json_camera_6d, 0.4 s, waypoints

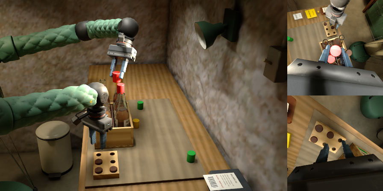R -175 184 1099, -3 90 43, -80 -28 53, 41. L -113 -86 1190, -23 97 -12, -93 -18 32, 32. Camera 756, 3 -90 -43
{"right": {"position": [-0.175, 0.184, 1.099], "rotation": [-0.600, 0.331, -0.728, -0.799, -0.283, 0.530], "gripper": 0.041}, "left": {"position": [-0.113, -0.086, 1.190], "rotation": [-0.289, -0.184, -0.939, -0.930, -0.179, 0.321], "gripper": 0.032}}

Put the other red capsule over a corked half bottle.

{"right": {"position": [-0.175, 0.245, 1.102], "rotation": [-0.601, 0.331, -0.728, -0.799, -0.281, 0.532], "gripper": 0.041}, "left": {"position": [-0.172, -0.085, 1.209], "rotation": [-0.289, -0.188, -0.939, -0.928, -0.185, 0.323], "gripper": 0.030}}
